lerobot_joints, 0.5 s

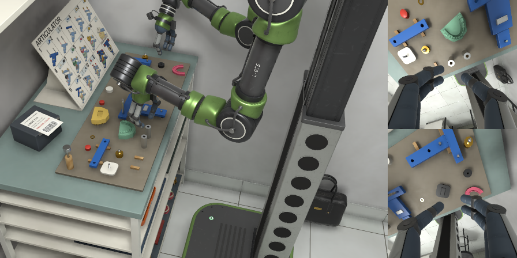R joints 26 2 99 41 -103 92, 456 -327 1006, 1 0 -100, -34 -94 0, 31, tips 0 -25 145, 12 24 147, -12 24 147. L joints -13 -1 101 40 -109 84, 409 76 997, 0 0 -100, -50 -87 0, 32, tips 0 25 146, 12 -24 147, -12 -24 147. Torso joints 831. Base. Camera 103 1089 1947, 10 -72 -68, -97 -21 8
{"right_j1.pos": 26.1, "right_j2.pos": 1.8, "right_j3.pos": 99.4, "right_j4.pos": 40.8, "right_j5.pos": -102.5, "right_j6.pos": 92.2, "right_grip.pos": 25, "right_thumb_x.pos": 0.0, "right_thumb_y.pos": -24.7, "right_thumb_z.pos": 145.4, "right_index_x.pos": 11.5, "right_index_y.pos": 23.8, "right_index_z.pos": 146.8, "right_middle_x.pos": -11.5, "right_middle_y.pos": 23.8, "right_middle_z.pos": 146.8, "left_j1.pos": -13.1, "left_j2.pos": -0.8, "left_j3.pos": 100.9, "left_j4.pos": 40.2, "left_j5.pos": -108.6, "left_j6.pos": 83.5, "left_grip.pos": 25, "left_thumb_x.pos": 0.0, "left_thumb_y.pos": 25.2, "left_thumb_z.pos": 145.7, "left_index_x.pos": 11.5, "left_index_y.pos": -23.6, "left_index_z.pos": 146.7, "left_middle_x.pos": -11.5, "left_middle_y.pos": -23.6, "left_middle_z.pos": 146.7, "t1.pos": 830.6, "forward.pos": 0.0, "left.pos": 0.0, "turn_left.pos": 0.0}

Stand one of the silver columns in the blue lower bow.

{"right_j1.pos": 26.1, "right_j2.pos": 1.8, "right_j3.pos": 99.5, "right_j4.pos": 40.8, "right_j5.pos": -102.6, "right_j6.pos": 92.2, "right_grip.pos": 25, "right_thumb_x.pos": 0.0, "right_thumb_y.pos": -24.5, "right_thumb_z.pos": 145.9, "right_index_x.pos": 11.5, "right_index_y.pos": 24.2, "right_index_z.pos": 146.8, "right_middle_x.pos": -11.5, "right_middle_y.pos": 24.2, "right_middle_z.pos": 146.8, "left_j1.pos": -13.1, "left_j2.pos": -0.9, "left_j3.pos": 100.9, "left_j4.pos": 40.2, "left_j5.pos": -108.6, "left_j6.pos": 83.5, "left_grip.pos": 25, "left_thumb_x.pos": 0.0, "left_thumb_y.pos": 25.2, "left_thumb_z.pos": 145.9, "left_index_x.pos": 11.5, "left_index_y.pos": -24.0, "left_index_z.pos": 146.8, "left_middle_x.pos": -11.5, "left_middle_y.pos": -24.0, "left_middle_z.pos": 146.8, "t1.pos": 830.6, "forward.pos": 0.7, "left.pos": -0.2, "turn_left.pos": 0.0}
